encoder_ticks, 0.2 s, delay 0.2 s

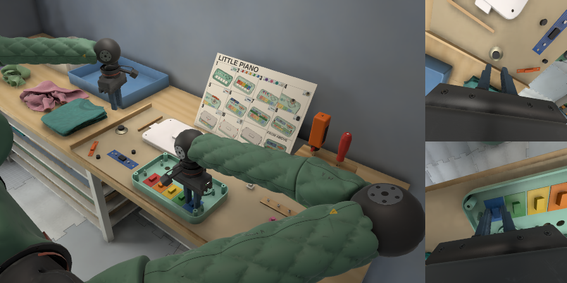R joints 107 38 -108 131 95 -76 87, 548 -61 36, 0 0 -100, -6 100 0, 22. L joints 124 72 -118 118 -80 89 -25, 644 432 128, 0 0 -100, -93 -38 0, 22. Torso joints 460. Camera 33 -596 802, 60 54 -59, 67 -74 1
3260,2481,821,3535,3125,1185,3033,22,3453,2863,704,3387,1141,3057,1768,22,460

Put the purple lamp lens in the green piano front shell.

3267,2484,830,3534,3139,1178,3030,22,3453,2863,704,3387,1141,3057,1768,22,460
